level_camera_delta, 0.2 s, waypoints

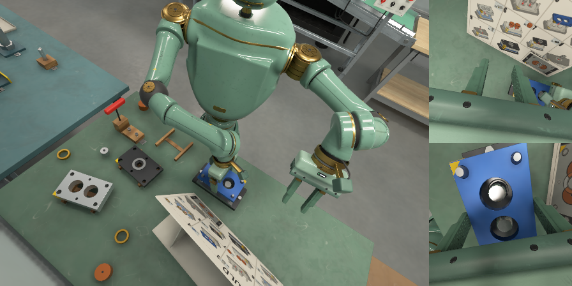R 133 721 323, 14 99 -8, -55 1 -83, 96. L 269 487 166, -21 89 -41, -88 0 47, 37. Base. Camera 798, 12 83 55, 99 -14 0

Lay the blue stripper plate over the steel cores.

R500504500499499500490 L500500500 B500500501
